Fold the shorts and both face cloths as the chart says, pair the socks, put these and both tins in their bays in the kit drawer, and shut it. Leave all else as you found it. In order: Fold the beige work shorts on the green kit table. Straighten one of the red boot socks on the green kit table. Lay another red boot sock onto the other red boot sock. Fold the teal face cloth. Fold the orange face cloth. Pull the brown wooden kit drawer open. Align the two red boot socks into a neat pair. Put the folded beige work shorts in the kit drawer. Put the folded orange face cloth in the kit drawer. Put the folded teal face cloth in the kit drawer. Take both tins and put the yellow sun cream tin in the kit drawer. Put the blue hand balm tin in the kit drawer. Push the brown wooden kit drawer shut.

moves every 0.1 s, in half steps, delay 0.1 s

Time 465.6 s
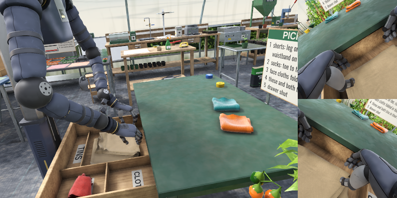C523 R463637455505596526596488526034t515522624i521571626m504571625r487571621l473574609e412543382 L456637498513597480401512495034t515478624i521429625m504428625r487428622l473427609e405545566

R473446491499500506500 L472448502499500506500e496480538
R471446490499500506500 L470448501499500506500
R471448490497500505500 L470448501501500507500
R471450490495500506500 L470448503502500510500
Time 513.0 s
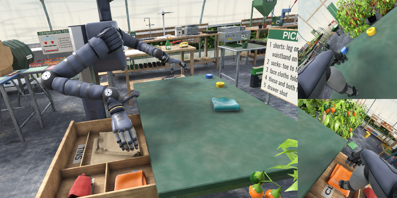C523 R473615415521597488527483405050t515514625i521580625m504579626r488579621l472582609e380558469 L547603619526597503404526487088t515505624i521402626m504401626r487401622l473401605e466549681

R569472505500482500500e541550480
R572476509500482500500e547554481
R570482508500482500500e553556484
R571488511500480500500e551544479
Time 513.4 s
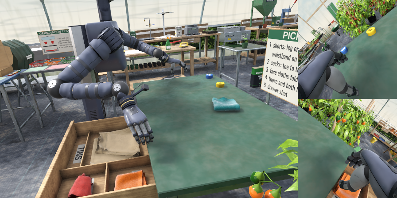C523 R488609417522597491539483410050t515514625i521580625m504579626r488579621l472582609e389568464 L547603619526597503404526487088t515505624i521402626m504401626r487401622l473401605e466549681

R570494517501480498500
R566496524500480500500
R564494532500480500500
R565494539501480498500
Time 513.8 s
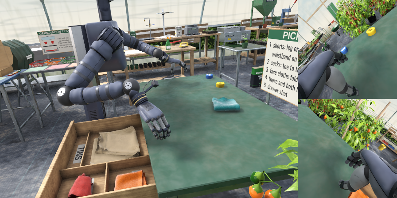C523 R503607421523597495552483417050t515514625i521580625m504579626r488579621l472582609e399575458 L548603619526597503404526487088t515505624i521402626m504401626r487401622l473401605e466549681

R565496544500480500500e547510463
R565496548500480500500e552510463
R564496550500480500500e554510469
R563496554500480500500e555510474
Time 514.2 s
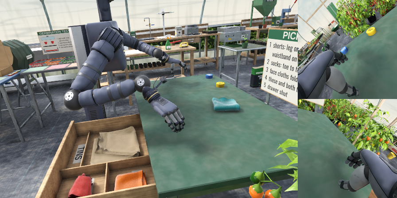C523 R518606430524597498565483426050t515514625i521580625m504579626r488579621l472582609e410578450 L547603619526597503404526487088t515505624i521402626m504401626r487401622l473401605e466550681

R562496556501480498500e556510477
R560498555501480498500e558508478
R558498554500482500500
R557498556500482500500
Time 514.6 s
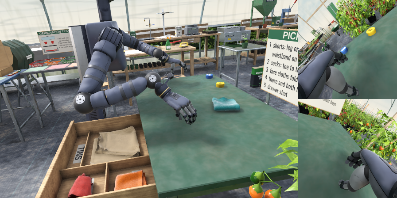C523 R531606443524597502575483436050t515514625i521580625m504579626r488579621l472582609e423580445 L547603619526597503404526487088t515505624i521402626m504401626r487401622l473401605e466550681

R556500553500482500500
R555500552500484500500
R554498554501486498500
R554500554501486498500
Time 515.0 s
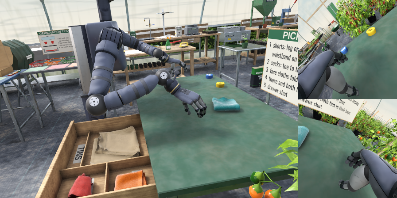C523 R544606455523597505583483447050t515514625i521580625m504579626r488579621l472582609e437582442 L548603619526597503404526487088t515505624i521402626m504401626r487401622l473401605e466550681

R553500555501486498500
R552500557502486501500e561508508
R549500558502488501500e561508513
R549500558501488498500
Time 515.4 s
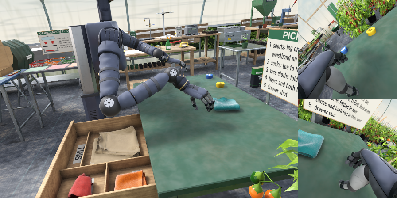C523 R556606467523597508588483456050t515514625i521580625m504579626r488579621l472582609e451585444 L548603619526597503404526487088t515505624i521402626m504401626r487401622l473401605e466549681

R548502560501486498500
R547502562500486500500
R547502562500488500500
R546502564501488498500
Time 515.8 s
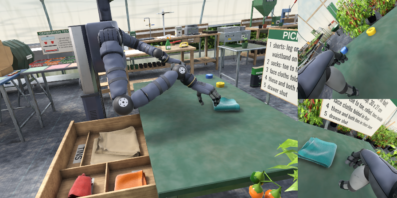C523 R566606481522597510592483465050t515514625i521580625m504579626r488579621l472582609e464587450 L547603619526597503404526487088t515505624i521402626m504401626r487401622l473401605e466549681

R544502564501486498500
R540502563501486498500
R538502559500488500500
R531502549500492500500
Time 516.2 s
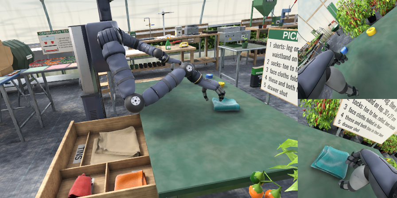C523 R576607495521597512595482474050t515514625i521580625m504579626r488579621l472582609e475589458 L548603619526597503404526487088t515505624i521402626m504401626r487401622l473401605e466549681

R522502536501494498500
R512502521501496498500
hold
hold
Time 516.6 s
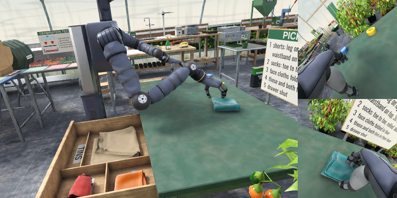C523 R581607503521597513596482479050t515514625i521580625m504579626r488579621l472582609e481590463 L548603619526597503404526487088t515505624i521402626m504401626r487401622l473401605e466549681

hold
R500500500
hold
R503506499
R505512498500498500500
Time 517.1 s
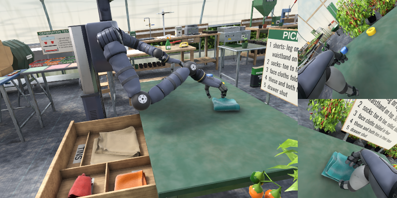C523 R582607503521597513596482479050t515514625i521580625m504579626r488579621l472582609e481590463 L548603619526597503404526487088t515505624i521402626m504401626r487401622l473401605e466549681

R510522498
R512528499500498500500
R509532500
R505532498500498500500
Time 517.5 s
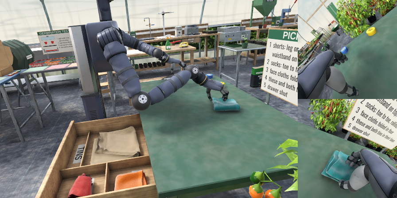C523 R584612503521597514596482480050t515514625i521580625m504579626r488579621l472582609e481590464 L548603619526597503404526487088t515505624i521402626m504401626r487401622l473401605e466549681

R501532498
R500530500
R500524500
R500516500
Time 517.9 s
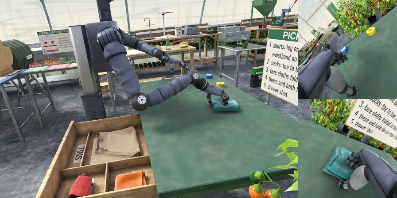C523 R584619503521597514597482481050t515514625i521580625m504579626r488579621l472582609e479591465 L547603619526597503404526487088t515505624i521402626m504401626r487401622l473401605e466549681

Rr500501500
hold
Rm501500500
hold
Rt500505500i500495500m500495500r500495500l500495500
R502510501498500499500
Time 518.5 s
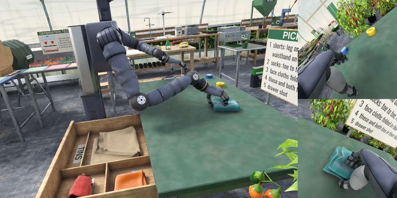C523 R584620503521597514596482481050t515514625i521579625m504579625r488580621l472582609e479592465 L547603619526597503404526487088t515505624i521402626m504401626r487401622l473401605e466549681

R504510500499500497500i500495500m500495500l500495500
R503510499500500496500t500505500i500495500m500495500r500495500l500495500
R503510499500500496500i500495500m500495500l500495500
R504510500500500496500t500504500i500495500m500495500r500496500l500495500
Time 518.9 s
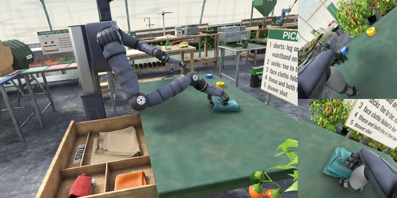C523 R585620503525596513596478481039t515520625i521574625m504574625r488574621l472574609e478592465 L547603619526597503404526487088t515505624i521402626m504401626r487401622l473401605e466549681

R505510498498500495500t500505500i500495500m500495500r500495500l500495500
R503510499498500495500i500495500m500495500r500496500l500495500
R504510500499500493500t499505500i500495500m500495500r500496500l500495500
R504510500499500493500t499505500i500494500m500495500r500496500l500495500
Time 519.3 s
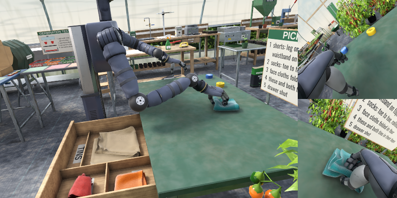C523 R586620503529595512594473481028t516525625i521568626m504568625r488569621l472568609e477593466 L547603619526597503404526487088t515505624i521402626m504401626r487401622l473401605e466549681

R503510499497500492500t500505500i500494500m500495500r500496500l500495500e492504498
R503510499496500489500t500505500i500494500m500495500r500496500l500495500
R504510500497500487500t500505500i500493500m500495500r500496500l501495500
R503510499498500486500t500505500i500492499m500495500r500496500l501495500
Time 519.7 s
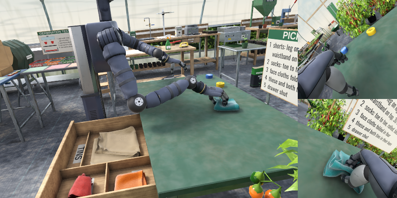C523 R587620502537592510592465482018t515530625i521563626m504563625r488564621l472562609e475594466 L547603619526597503404526487088t515505624i521402626m504401626r487401622l473401605e466550681

R504510497496500485500t500506500i500492499m500495500r500496500l500495500
R505510498498500490500t499501500i500491499m500494500r500496500l500495500
R508510497i499491499m500493499r500496500l500495500
Ri499496499m500492499r500496500l500495500
